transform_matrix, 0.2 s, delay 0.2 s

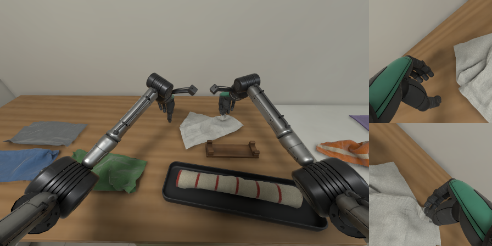R 685 -178 922, 0 0 -100, 99 10 0, 0, tips 16 43 123, 21 55 126, 4 53 125, -13 48 122, -27 50 109. L 647 63 935, 0 1 -100, -100 -2 -1, 45, tips 15 -17 125, 21 -77 126, 4 -77 126, -12 -78 122, -27 -79 109. Base. Head 0 35. Camera 129 0 1336, 76 0 -65, 0 -100 0
right matrix: -0.103 0.995 0.000 0.685 0.995 0.103 -0.002 -0.178 -0.002 0.000 -1.000 0.922; gripper: 0.000; thumb: 0.016 0.043 0.123; index: 0.021 0.055 0.126; middle: 0.004 0.053 0.125; ring: -0.013 0.048 0.122; little: -0.027 0.050 0.109
left matrix: 0.021 -1.000 0.005 0.647 -1.000 -0.021 0.011 0.063 -0.011 -0.005 -1.000 0.935; gripper: 0.045; thumb: 0.015 -0.017 0.125; index: 0.021 -0.077 0.126; middle: 0.004 -0.077 0.126; ring: -0.012 -0.078 0.122; little: -0.027 -0.079 0.109
base: 0.000 0.000 0.000
head: 0.000 0.618

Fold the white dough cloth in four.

right matrix: -0.124 0.992 0.008 0.691 0.992 0.124 -0.001 -0.178 -0.002 0.007 -1.000 0.896; gripper: 0.001; thumb: 0.018 0.061 0.115; index: 0.020 0.043 0.121; middle: 0.005 0.047 0.122; ring: -0.013 0.049 0.122; little: -0.027 0.051 0.109
left matrix: 0.032 -0.999 0.005 0.647 -0.999 -0.031 0.011 0.064 -0.011 -0.005 -1.000 0.918; thumb: 0.015 -0.016 0.124; index: 0.021 -0.078 0.126; middle: 0.004 -0.078 0.126; ring: -0.013 -0.077 0.121; little: -0.028 -0.079 0.109
head: 0.002 0.618
